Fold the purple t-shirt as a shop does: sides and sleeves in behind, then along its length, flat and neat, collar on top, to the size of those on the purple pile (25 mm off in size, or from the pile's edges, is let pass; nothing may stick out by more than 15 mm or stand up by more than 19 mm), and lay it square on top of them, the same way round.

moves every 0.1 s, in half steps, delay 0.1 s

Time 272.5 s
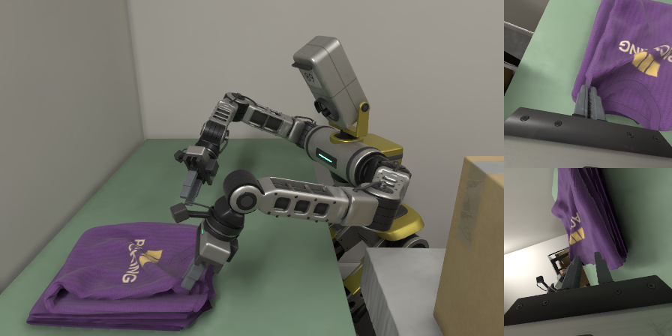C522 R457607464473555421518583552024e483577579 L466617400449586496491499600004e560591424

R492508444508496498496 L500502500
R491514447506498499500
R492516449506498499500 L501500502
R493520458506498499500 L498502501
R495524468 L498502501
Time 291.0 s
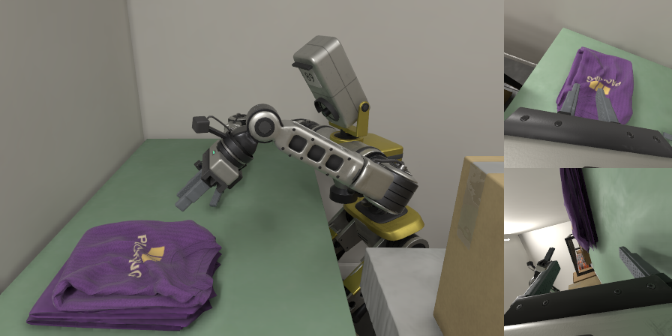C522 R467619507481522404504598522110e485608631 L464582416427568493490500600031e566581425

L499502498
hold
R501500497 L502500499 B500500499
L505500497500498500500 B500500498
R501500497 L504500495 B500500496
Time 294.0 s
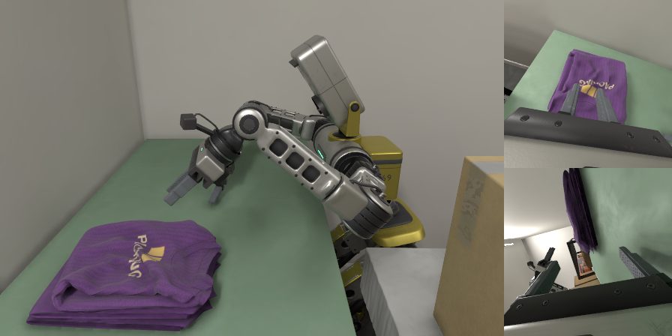C522 R466619512476522405506598521110e500595632 L458582421426567496495500600031e554591420

R512500462500490500500 L540500462499492498500 B500500477
R511500465500492500500 L540500462500490500500 B500500478
R511500465500492500500 L541500463500490500500 B500500479
R511498465500492500500 L539500464500492500500 B500500479
R511500468500492500500 L536500464500492500500 B500500480
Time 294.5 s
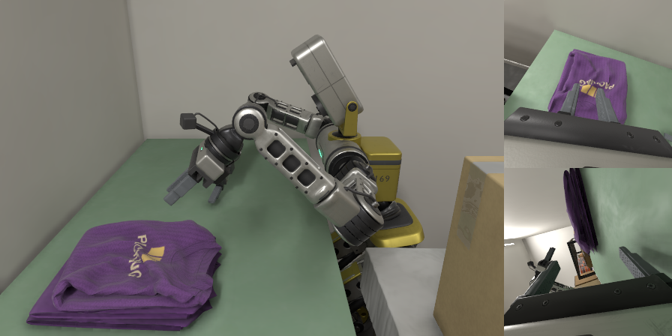C522 R466619512476522405505598521110e504586629 L458582421426567496495500600031e550595420

R509500469500492500500 L534500467500492500500 B500500481
R509500469500492500500 L534500467500492500500 B500500483
R510500470500492500500 L532500469500492500500 B500500484
R509500473500494500500 L532500471500494500500 B500500485
R509500476500494500500 L528500473500494500500 B500500487
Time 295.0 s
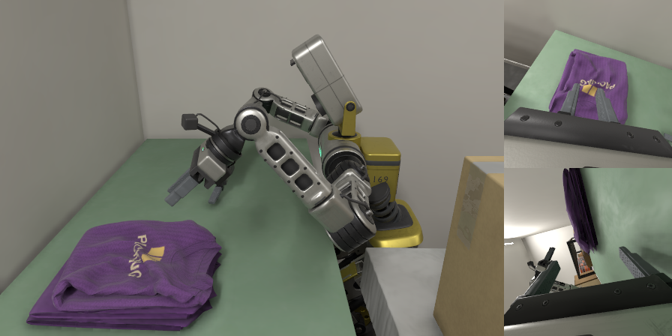C522 R466619512477522405505598521110e508581624 L458582421426567496494500600031e547599420

R507500477500494500500 L525500475499494498500 B500500488
R505500478500494500500 L523500476500494500500 B500500489
R506500482500496500500 L521500480500496500500 B500500491
R506500482500496500500 L520500483500496500500 B500500493
R505500485500496500500 L517500485500496500500 B500500495
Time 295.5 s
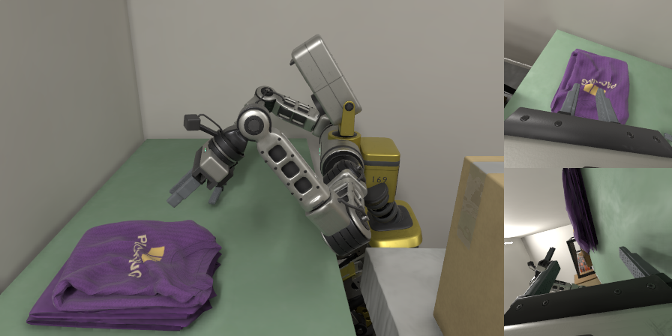C522 R466619511477522405505598521110e511580621 L460582419426567495493500600031e545602421

R504500488 L513500487 B500500496
R504500491500498500500 L510500489502498499500
R503500493 L507500493
R501500495 L506502494500498500500
hold
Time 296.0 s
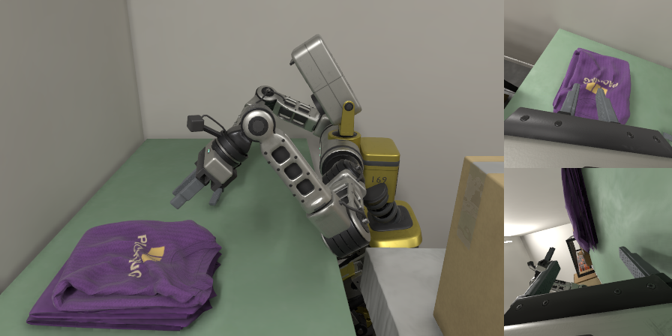C522 R467619509479522405505598521110e511579619 L462582417426567494492500600031e545603421

L502500499
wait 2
L485506495499496498497
L469514491500490496496
L460520489501488495500
L460522489501488495500
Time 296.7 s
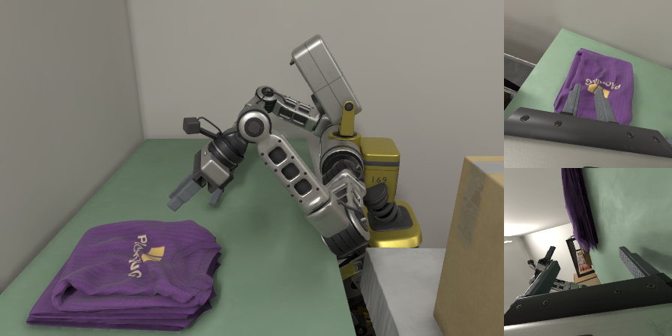C522 R467619509479522405505598521110e511579619 L458584416428569491487500599027e543601422

L460526489501486495500
L459528487500486496495
L459530487500488496500
L459534487501488495500
L462536488501488495500
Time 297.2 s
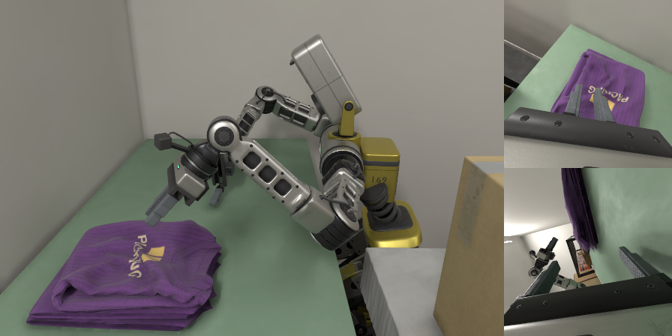C522 R467619509479522405505598521110e511579619 L448591413433572484477500597022e538599423

L464538487501488495495
L466540486503488493500
L464544487503488493497
L467548488501490495500
L472550489501492495500
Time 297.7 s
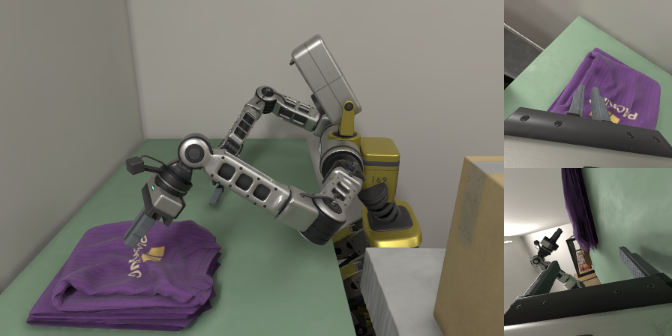C522 R467619509479522405505598521110e511579619 L438602409439577478466500594014e532598425

L480550491501492497500
L487550494500494500500
L492550495500496500500
L493550497500496500500
L495548499
